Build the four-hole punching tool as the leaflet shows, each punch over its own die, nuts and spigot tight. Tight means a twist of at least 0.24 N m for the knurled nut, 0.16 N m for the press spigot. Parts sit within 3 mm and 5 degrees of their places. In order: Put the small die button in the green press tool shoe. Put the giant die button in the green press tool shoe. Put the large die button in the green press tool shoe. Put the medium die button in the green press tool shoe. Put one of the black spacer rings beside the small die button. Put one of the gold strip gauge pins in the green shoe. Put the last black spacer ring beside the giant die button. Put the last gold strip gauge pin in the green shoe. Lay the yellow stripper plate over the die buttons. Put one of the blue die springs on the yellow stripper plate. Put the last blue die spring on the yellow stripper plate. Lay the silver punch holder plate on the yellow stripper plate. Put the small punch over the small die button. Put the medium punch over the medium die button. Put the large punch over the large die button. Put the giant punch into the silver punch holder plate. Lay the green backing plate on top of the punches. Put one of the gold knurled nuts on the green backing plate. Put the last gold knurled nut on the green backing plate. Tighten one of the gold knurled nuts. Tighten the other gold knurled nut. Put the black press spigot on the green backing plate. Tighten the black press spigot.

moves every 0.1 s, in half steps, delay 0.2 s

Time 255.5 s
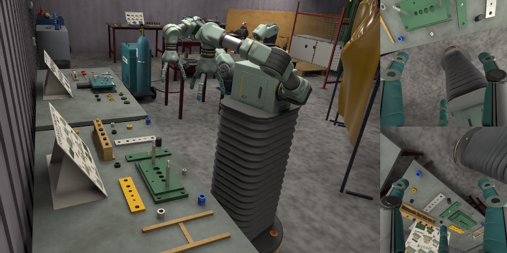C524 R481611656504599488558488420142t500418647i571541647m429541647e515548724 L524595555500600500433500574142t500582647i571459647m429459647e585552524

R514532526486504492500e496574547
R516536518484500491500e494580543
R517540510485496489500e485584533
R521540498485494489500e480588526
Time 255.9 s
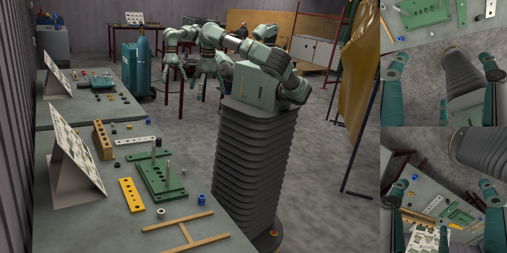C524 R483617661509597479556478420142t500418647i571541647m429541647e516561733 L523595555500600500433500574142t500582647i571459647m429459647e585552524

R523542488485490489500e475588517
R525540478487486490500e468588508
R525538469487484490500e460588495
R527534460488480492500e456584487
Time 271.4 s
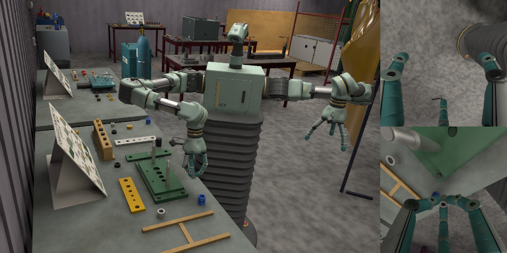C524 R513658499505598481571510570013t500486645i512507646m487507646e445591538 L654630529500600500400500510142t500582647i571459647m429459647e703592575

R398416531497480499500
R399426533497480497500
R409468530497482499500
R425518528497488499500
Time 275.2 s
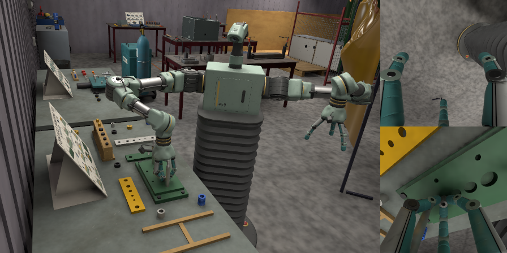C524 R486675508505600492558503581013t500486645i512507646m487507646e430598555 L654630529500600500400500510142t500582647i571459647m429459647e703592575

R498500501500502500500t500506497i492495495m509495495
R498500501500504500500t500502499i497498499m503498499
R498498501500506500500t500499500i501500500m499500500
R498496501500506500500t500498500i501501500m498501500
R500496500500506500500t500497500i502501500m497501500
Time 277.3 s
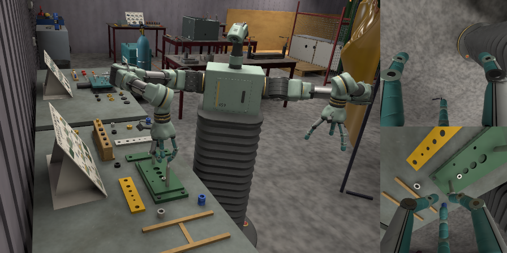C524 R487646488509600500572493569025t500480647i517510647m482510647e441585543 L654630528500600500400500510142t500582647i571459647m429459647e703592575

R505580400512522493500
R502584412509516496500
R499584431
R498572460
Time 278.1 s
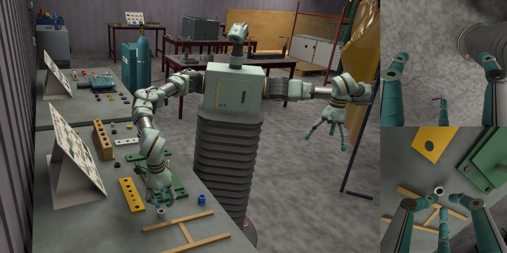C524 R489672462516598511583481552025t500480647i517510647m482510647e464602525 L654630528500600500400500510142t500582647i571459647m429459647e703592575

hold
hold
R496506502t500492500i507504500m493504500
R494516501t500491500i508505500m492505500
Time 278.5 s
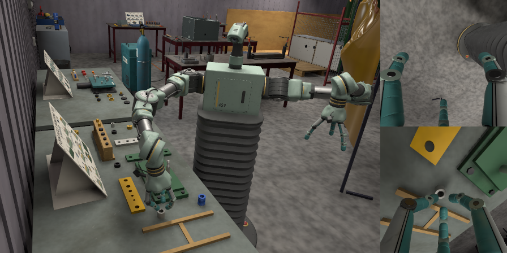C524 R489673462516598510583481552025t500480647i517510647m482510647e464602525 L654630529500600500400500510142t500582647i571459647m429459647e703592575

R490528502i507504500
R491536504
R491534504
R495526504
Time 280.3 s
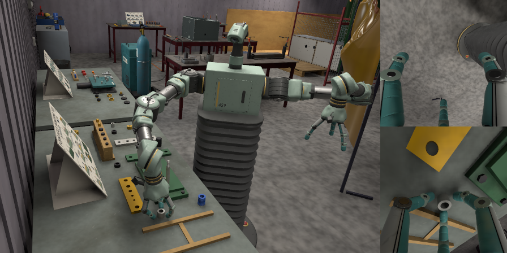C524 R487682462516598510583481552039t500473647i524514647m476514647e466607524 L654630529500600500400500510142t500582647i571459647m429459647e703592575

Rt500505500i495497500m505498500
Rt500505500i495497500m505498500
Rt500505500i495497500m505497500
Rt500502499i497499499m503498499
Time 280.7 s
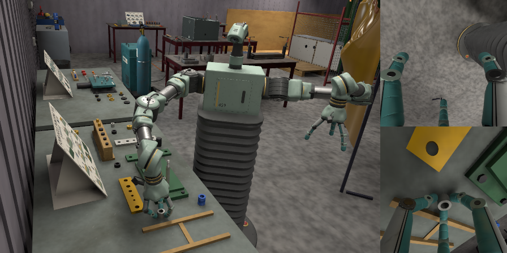C524 R487682462516598510583481552027t500479647i518510647m481511647e466607524 L654630529500600500400500510142t500582647i571459647m429459647e703592575

Rt500505497i492496496m507496496
Rt500509495i488493493m512493493
Rt500510496i487493493m513493493
hold
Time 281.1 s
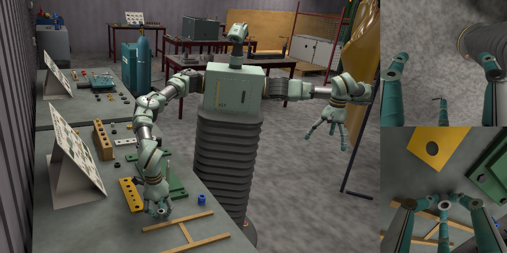C524 R487682462516598510583481552024t500481646i517510647m482510647e466607524 L654630529500600500400500510142t500582647i571459647m429459647e703592575

Rt500509496
Ri488493494
hold
hold
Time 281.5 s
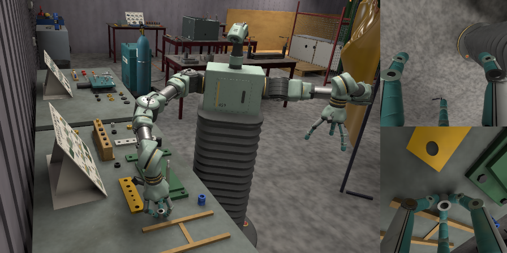C524 R487682462516598510583481552023t500481646i516510646m482510646e466607524 L654630529500600500400500510142t500582647i571459647m429459647e703592575

R499482503
R499464503
R497432503
R498406505
R497380503
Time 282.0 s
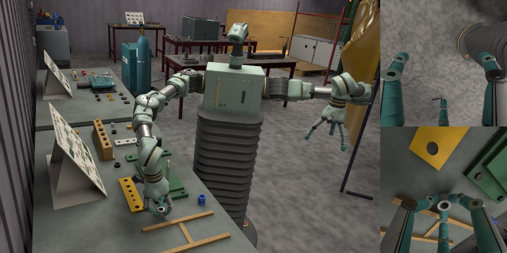C524 R487676462516598510583481552023t500481646i516510646m482510646e465604525 L654630529500600500400500510142t500582647i571459647m429459647e703592575

R499366507
R494368533502496499500
R488382568502486499500
R479416603502464499500
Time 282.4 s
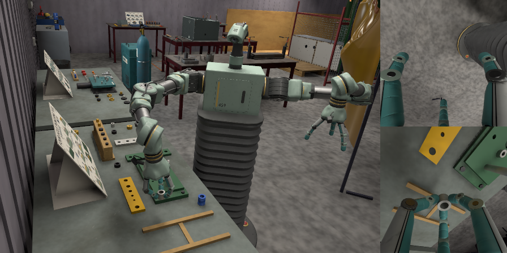C524 R487655463516598510583481553023t500481646i516510646m482510646e461590526 L654630529500600500400500510142t500582647i571459647m429459647e703592575

R472448623503442501500
R472474623504426500500
R479484613504422500500
R485488598504420500500
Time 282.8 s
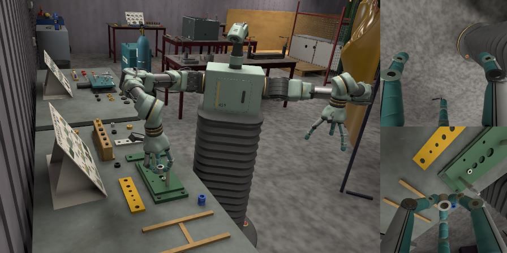C524 R483643482512598515564481574023t500481646i516510646m482510646e447581538 L654630529500600500400500510142t500582647i571459647m429459647e703592575

R490488589504420500500i489492494m513495494
R488490590506420499500
R486494593506420498500
R485496602506420498500
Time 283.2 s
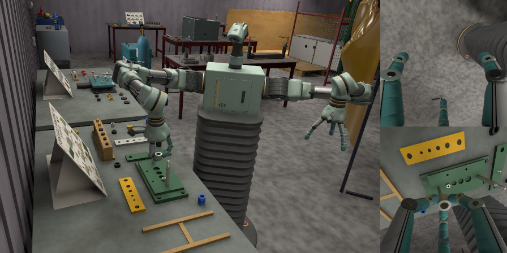C524 R480641499503598520521480596023t500481646i517509646m483510646e440577546 L654630529500600500400500510142t500582647i571459647m429459647e703592575

R484498611504422498500
R482512621504430498500
R480532622504442498500
R486572589504464498500
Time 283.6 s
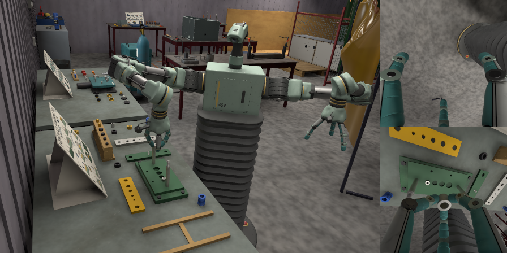C524 R477642518493597522475477594023t500481646i517509646m483510646e433575556 L654630529500600500400500510142t500582647i571459647m429459647e703592575

R492606547
R497624514502496499500e497560482
R501618502i488493494m511494495
R503588501
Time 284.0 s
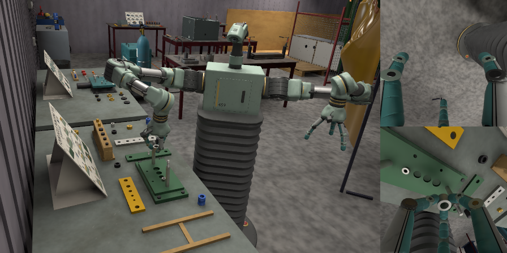C524 R475658529490597522460476588022t500481646i517509646m483510646e429583560 L654630529500600500400500510142t500582647i571459647m429459647e703592575

R502560506
R501528506
R500510504
hold
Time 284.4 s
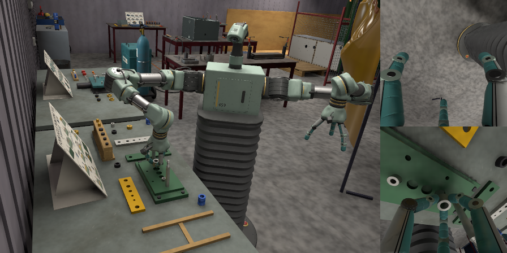C524 R476671529490597522460476588022t500481646i517509646m483510646e429590557 L654630529500600500400500510142t500582647i571459647m429459647e703592575

hold
hold
hold
hold
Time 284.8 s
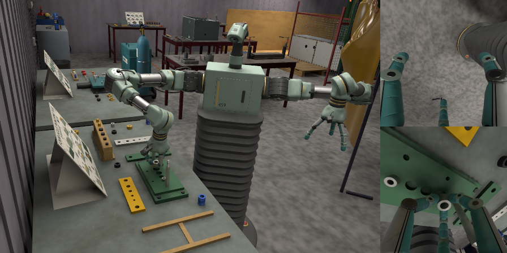C524 R476672529490597522460476588022t500481646i517509646m483510646e429590557 L654630529500600500400500510142t500582647i571459647m429459647e703592575

hold
R500498500
hold
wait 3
R501498502501500502500
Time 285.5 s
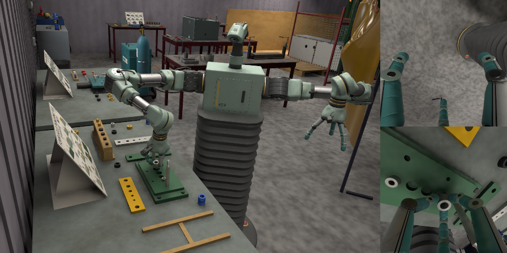C524 R476672529490597522460476588022t500481646i517509646m483510646e429590557 L654630529500600500400500510142t500582647i571459647m429459647e703592575

R504502500502500506500
R506504498
R504508498
R501508502
R499506503
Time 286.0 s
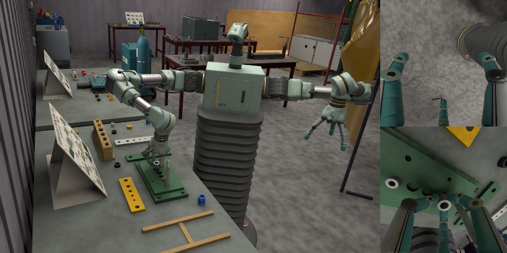C524 R477673528488597523460474588022t500481646i517509646m483510646e431590554 L654630529500600500400500510142t500582647i571459647m429459647e703592575

R498504501
R499504498
R502502495i487494493m511493495
R501502493497500499500
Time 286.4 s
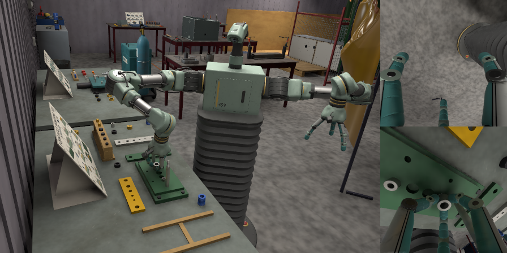C524 R476674528488597523460474588022t500481646i517509646m483510646e431591554 L654630529500600500400500510142t500582647i571459647m429459647e703592575

R500500496492500497500
R497502499487500495500i489492494
R497502503482500493500
R496504506482500493500
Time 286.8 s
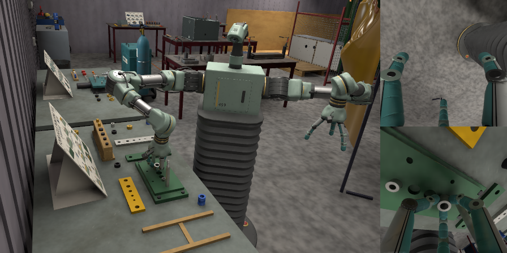C524 R477675528489597520460477589022t500482646i515511646m481510647e430592555 L654630529500600500400500510142t500582647i571459647m429459647e703592575

R496504506484500494500
R497506503
Ri490490494m513494494
R498506501
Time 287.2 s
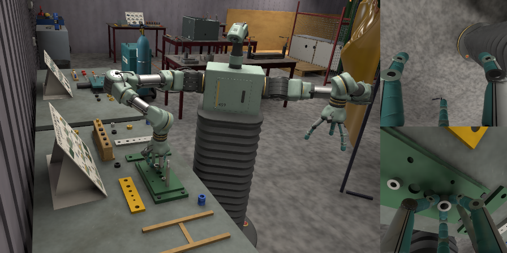C524 R477675528493599511459487590022t500483645i515511646m481510647e427593560 L654630529500600500400500510142t500582647i571459647m429459647e703592575

hold
R498498501
hold
hold
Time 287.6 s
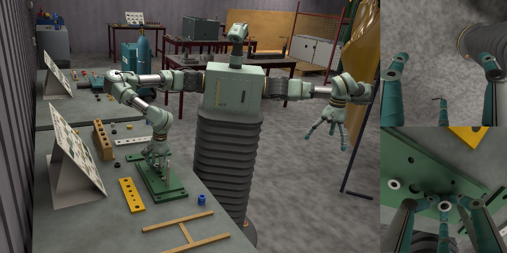C524 R477675528493599511460487591022t500483645i516511646m482511647e427593561 L654630529500600500400500510142t500582647i571459647m429459647e703592575

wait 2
Rm514493494
hold
R496502502497500497500
R497506503493500494500
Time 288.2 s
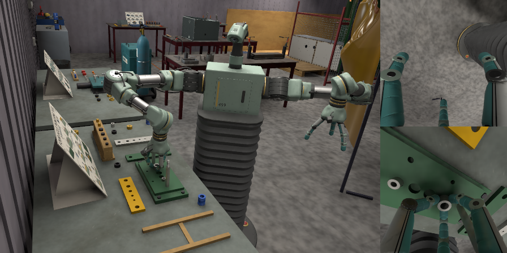C524 R477675528493599511459487590022t500483645i516510646m482511646e427593561 L654630529500600500400500510142t500582647i571459647m429459647e703592575

R495506504493500494500
hold
R497506503499500498500
hold
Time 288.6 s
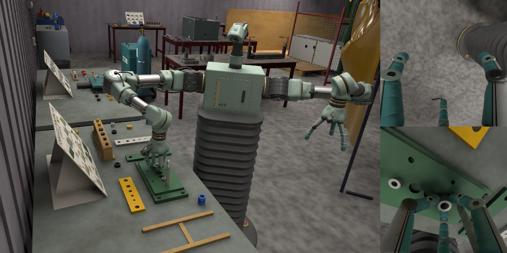C524 R477676529496600508459491591022t500483645i516510646m482511646e425594564 L654630529500600500400500510142t500582647i571459647m429459647e703592575

hold
R498498501500500500500
hold
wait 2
Rt500507497i488492494
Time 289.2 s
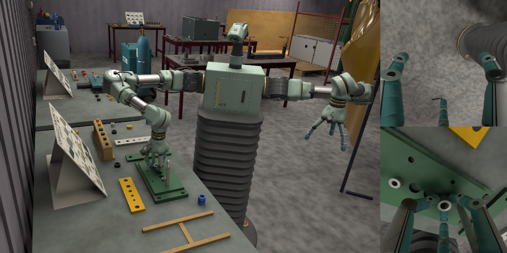C524 R476676529497600507459492591022t500482645i517510646m483511646e425594564 L654630529500600500400500510142t500582647i571459647m429459647e703592575

hold
Rt500505498i491494496m509495496
R498498501500498500500t500501500i497498499m503498499
R499496503500496500500t500499500i501500500m499500500
R499498503500494500500t500498500i502501500m498501500
R499498503500494500500t500497500i503501500m497502500
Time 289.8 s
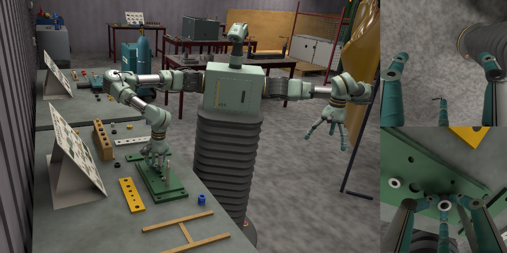C524 R476675529496600508458492590024t500481646i518510647m482511647e425594564 L654630529500600500400500510142t500582647i571459647m429459647e703592575

R502498504500494500500t500497500
R502494504500494500500t500496500
R502480504i502501500
R499460503t500497501m499500500
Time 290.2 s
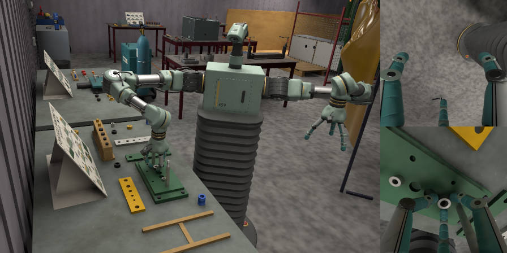C524 R477675529496600507455492589031t500478646i520511647m479513647e425594564 L654630529500600500400500510142t500582647i571459647m429459647e703592575

R498430501
R498402501i501501500
R500382500
R497374503
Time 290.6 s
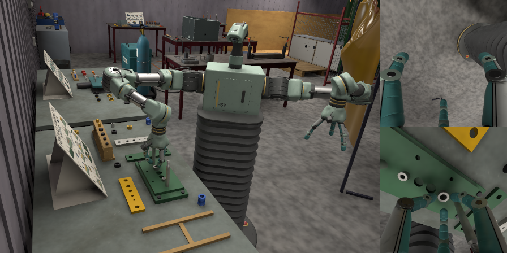C524 R476667529496600507454492588034t500475647i522512647m478513647e425591565 L654630529500600500400500510142t500582647i571459647m429459647e703592575

R479378518500500500500
R457392536
R426428556
R405466569500498500500
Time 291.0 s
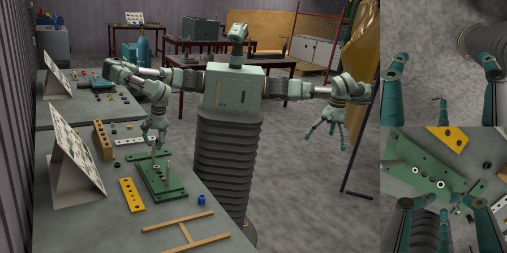C524 R473644531496600507454492588035t500475647i522513647m478513647e422580574 L654630529500600500400500510142t500582647i571459647m429459647e703592575

R393498576
R392512579500498500500
R394518578498498501500
R398520576
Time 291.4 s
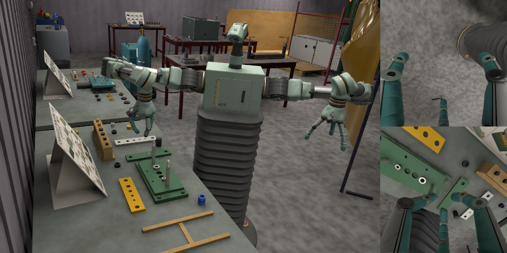C524 R456640543497600506453493588035t500475647i522513647m478513647e416588596 L654630529500600500400500510142t500582647i571459647m429459647e703592575

R397520575498498501500
R397520575500498500500
R396514577500498500500e517552606
R394510578500498500500e521520606
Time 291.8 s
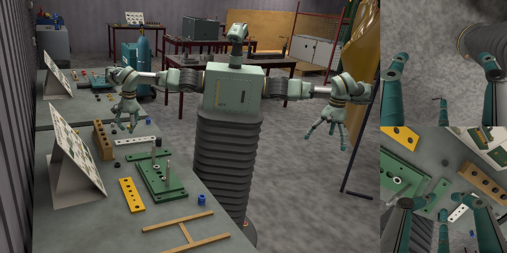C524 R438644556498600504452495588035t500475647i522513647m478513647e415604617 L654630529500600500400500510142t500582647i571459647m429459647e703592575

R390510579499498503500e525496605
R390512580499498503500e527482593
R392514579499498503500
R396512577498496501500
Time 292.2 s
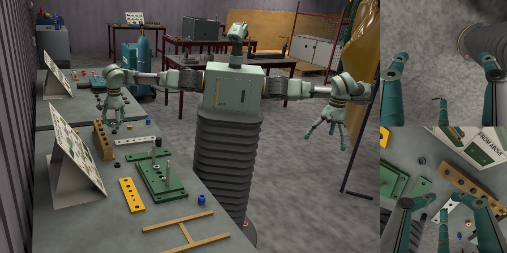C524 R419647570499600503451497587035t500475647i522513647m478513647e420606636 L654630529500600500400500510142t500582647i571459647m429459647e703592575

R394512573
R393512570498498501500e516494537
R388514563498498501500e508496518
R385516558e501498502
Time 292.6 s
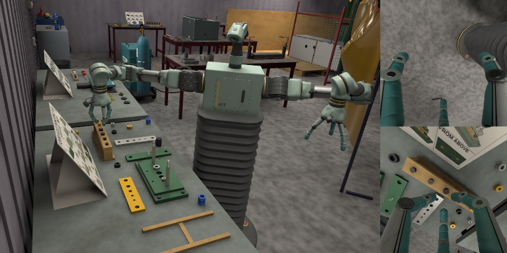C524 R400649583499600502449498586035t500475647i522513647m478513647e424604646 L654630529500600500400500510142t500582647i571459647m429459647e703592574

R380514549498498501500e494494487
R378512541498498501500e487490471
R377514529498498501500e478490449
R380516514e470490426
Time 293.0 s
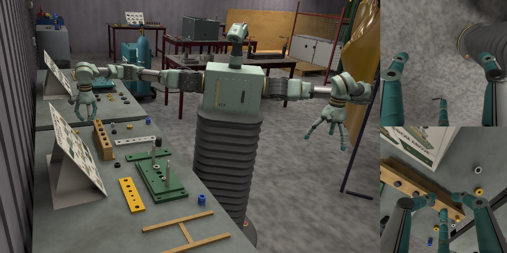C524 R379652592500600501448500586035t500475647i522513647m478513647e423603645 L654630529500600500400500510142t500582647i571459647m429459647e703592574

R389526504499498503500
R398536496
R422558496
R449580498
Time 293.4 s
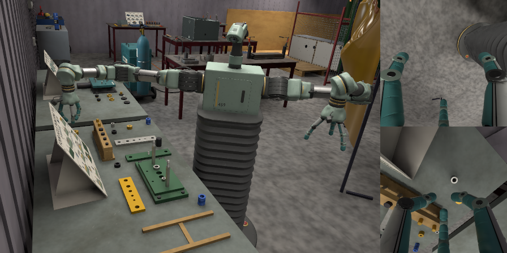C524 R358657594501600500448501585035t500475647i522513647m478513647e418601630 L654630529500600500400500510142t500582647i571459647m429459647e703592574

R475578502
R492560501
R498532501
hold
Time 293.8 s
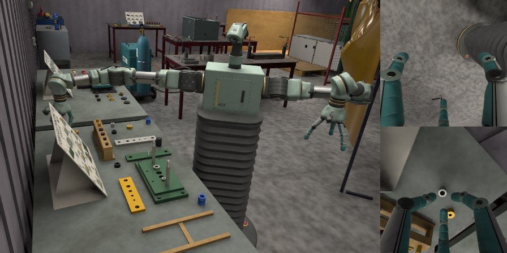C524 R351670594500600500447500585035t500475647i522513647m478513647e416603620 L654630529500600500400500510142t500582647i571459647m429459647e703592575

hold
hold
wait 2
R503496503
R505496502
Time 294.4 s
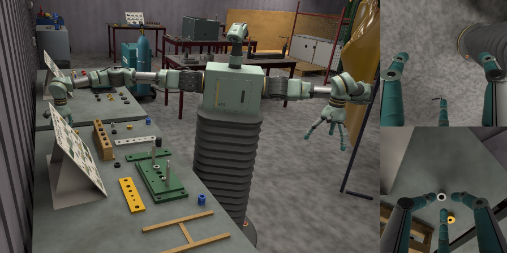C524 R351672594499600500447500585035t500475647i522513647m478513647e416603620 L654630529500600500400500510142t500582647i571459647m429459647e703592574

hold
hold
R503496501
hold
